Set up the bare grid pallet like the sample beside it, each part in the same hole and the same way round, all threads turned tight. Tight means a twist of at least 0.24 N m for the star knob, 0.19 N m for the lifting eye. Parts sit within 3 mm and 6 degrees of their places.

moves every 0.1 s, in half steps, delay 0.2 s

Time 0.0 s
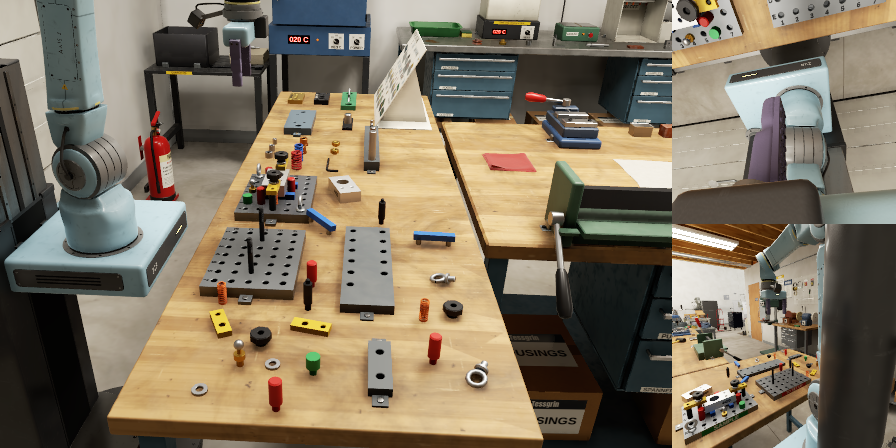C527 R460563525500600501496501400072e379511535

hold
R500494500
R500480500e500482500
R500464500e500464500
R500458500e500456500
R500462500e500458500
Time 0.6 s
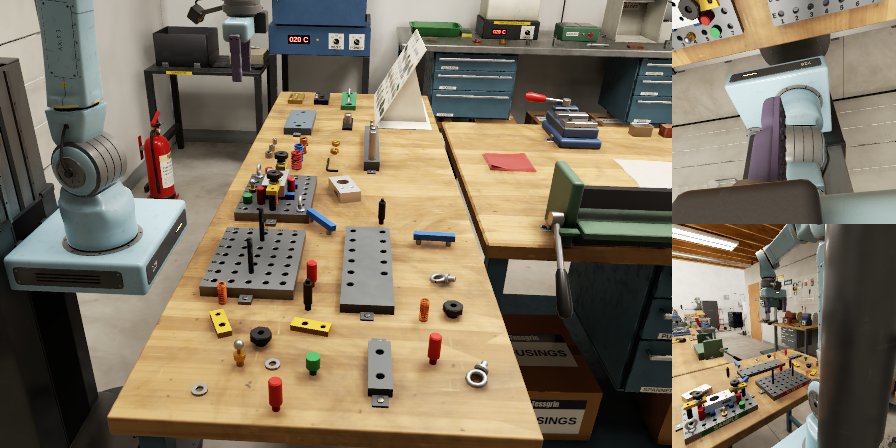C527 R460560525500600500496500400072e379510535

R500474500e500468500
hold
hold
hold
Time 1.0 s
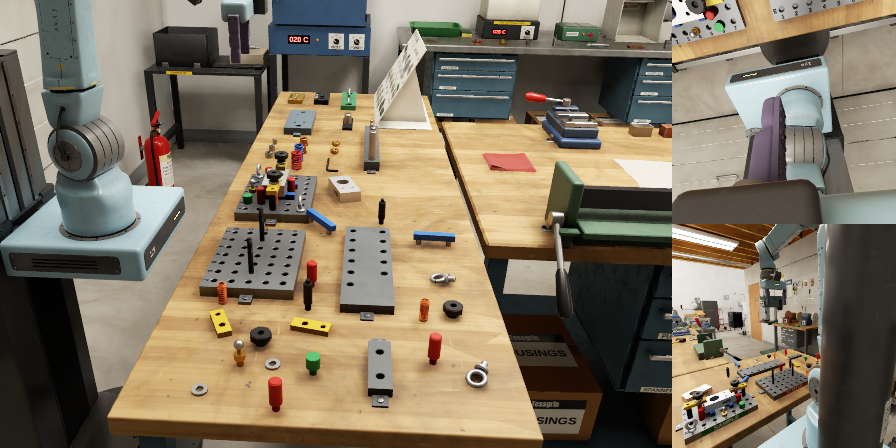C527 R460553525500600501496501400072e379501535

hold
hold
B500496500
B500488500
B500476500
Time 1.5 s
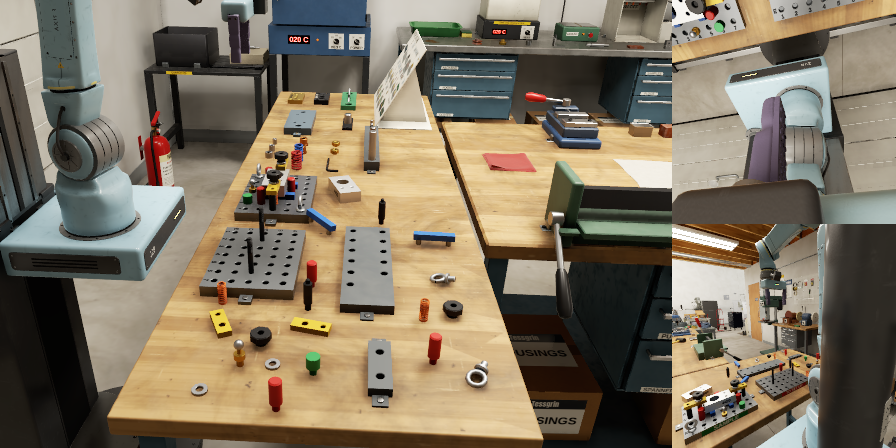C527 R460553525500600500496500400072e379501535

B500465500
B500456500
B500448500
B500441500
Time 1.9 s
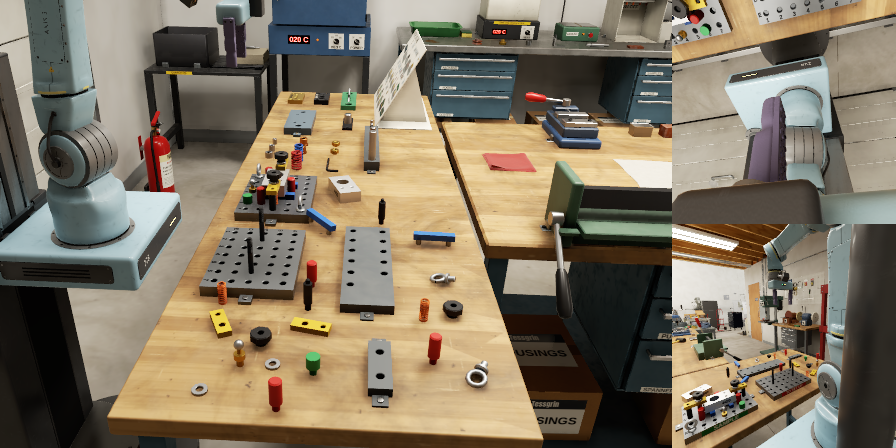C527 R459553513500600500496500400072e378501526

B500438500
B500435500
B500436500
B500438500
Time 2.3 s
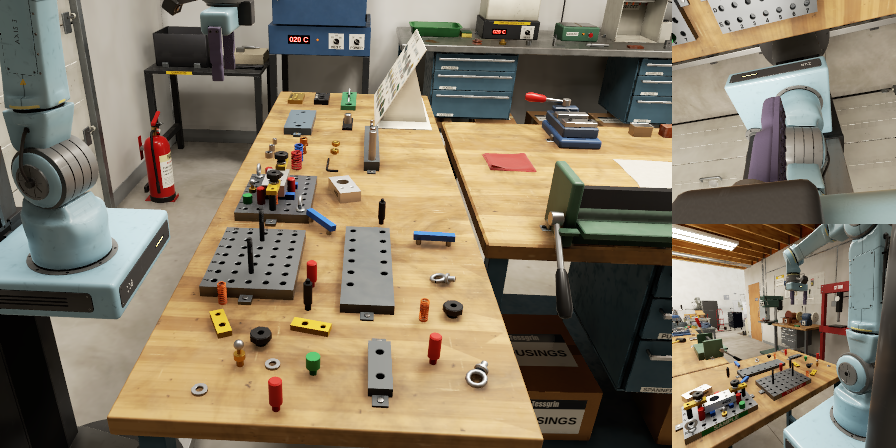C527 R458553488500600500496500400072e377501501

B500443501
B500449501
B500458500
B500467500
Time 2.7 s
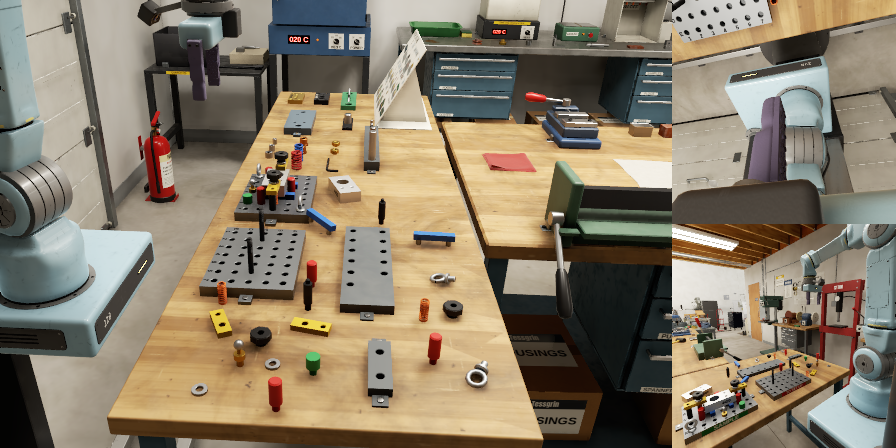C527 R457553459500600501496501400072e376501469

B500478500
B500488500
hold
hold
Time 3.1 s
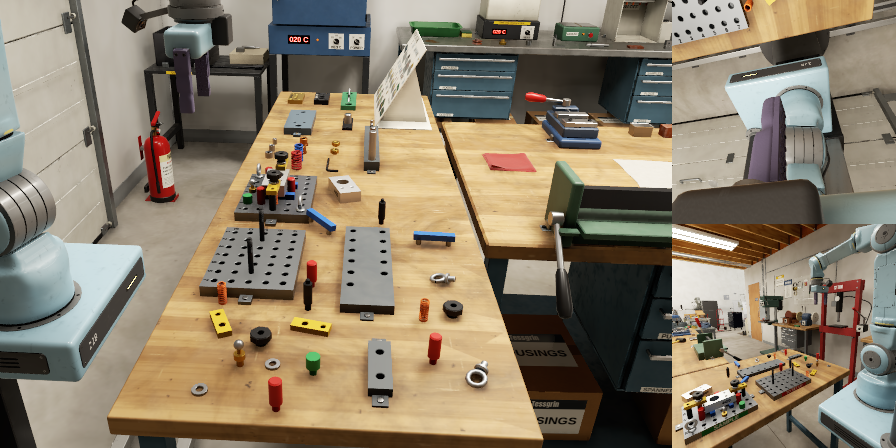C527 R456553449500600501496501400072e376501460

hold
hold
hold
hold
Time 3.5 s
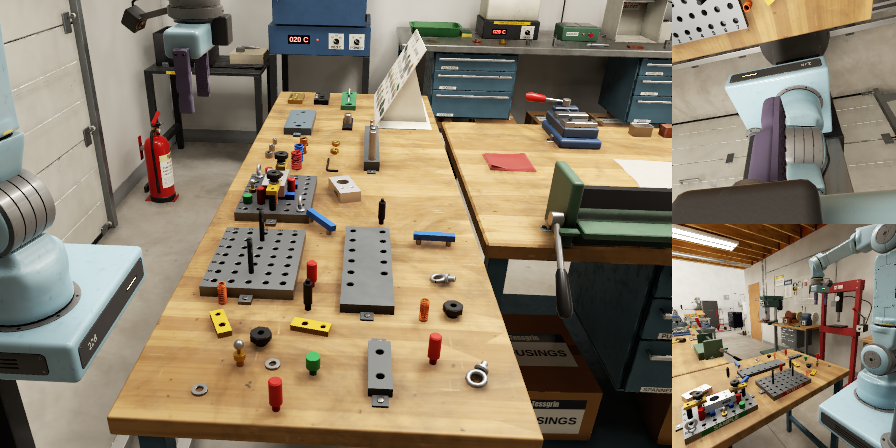C527 R456553449500600501496501400072e375501459

R523496511500506497471
R547494522500512494500
R572508534500514494500
R582526541500512494500
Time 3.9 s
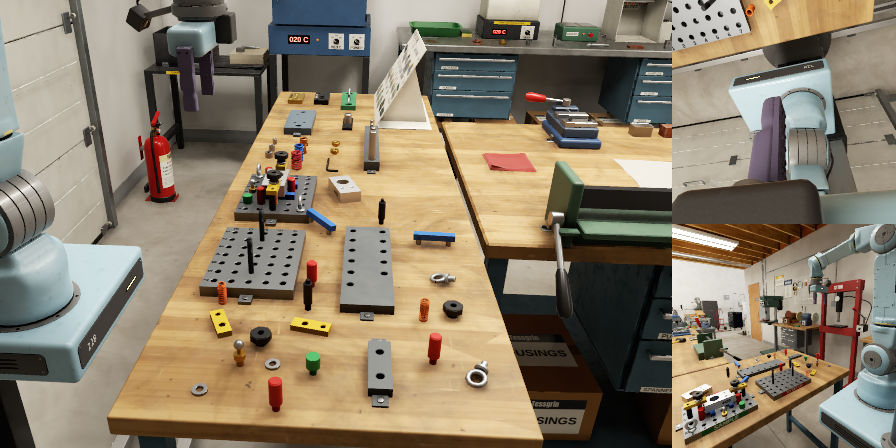C527 R459552450502600500493501400068e377501458

R589540542500510494500
R589546542498510496500
R586548542498508496500
R583550542501506496500
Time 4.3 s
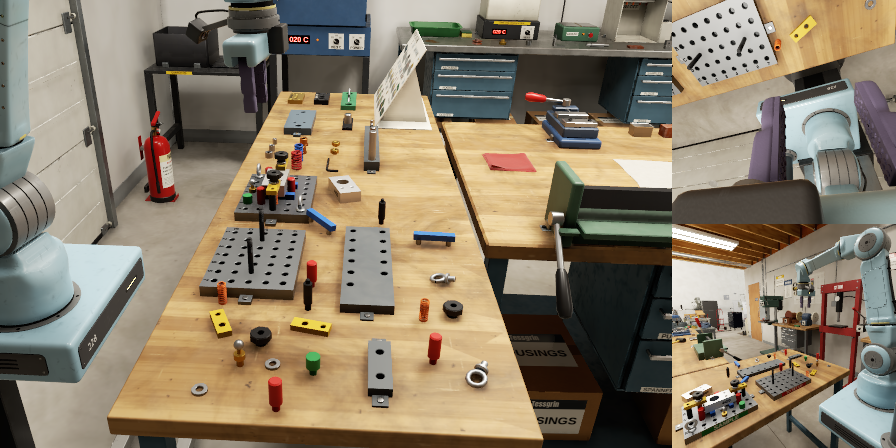C527 R477558459505600500484500401043e391503456

R582552541501506496500
R583556540498508496500
R582558538498506496500
R578558537500506497500
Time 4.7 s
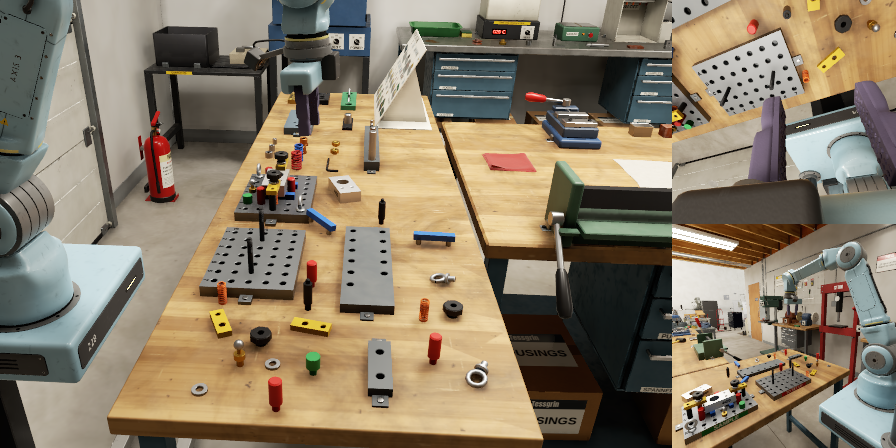C527 R495569468507600499479501402043e409508456

R578560537500506497500
R578562537500506497500
R576564536500506494500
R575566534498506496500
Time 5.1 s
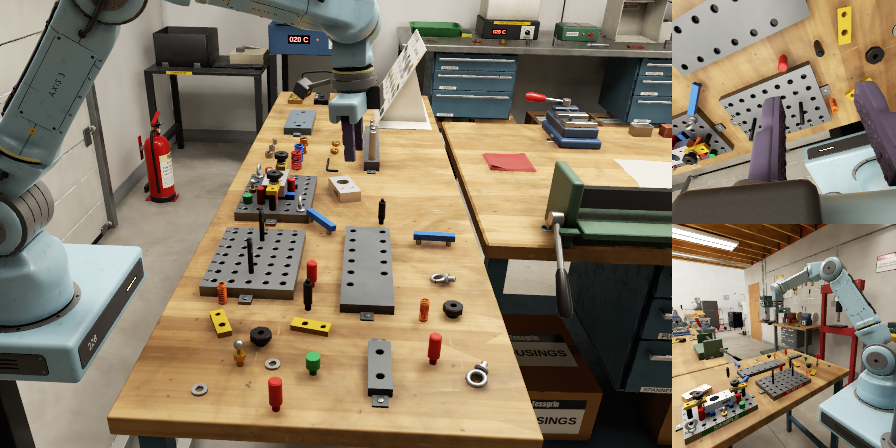C527 R515584477509600498474500403043e431521460

R572566534500506497500
R572570534500506497500
R566572532498506496500
R566576532498506496500
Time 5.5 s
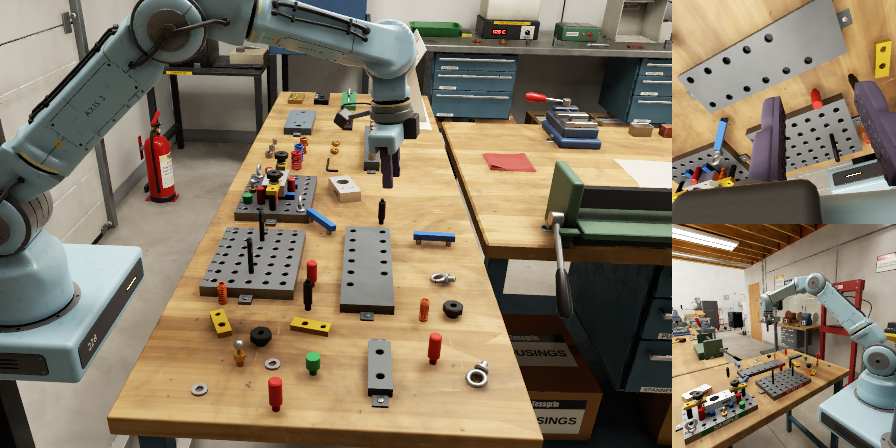C527 R529596484511599497470501405043e443531464

R565578530498506496500
R562582528500508497500
R555586526500508497500
R552588524498506496500
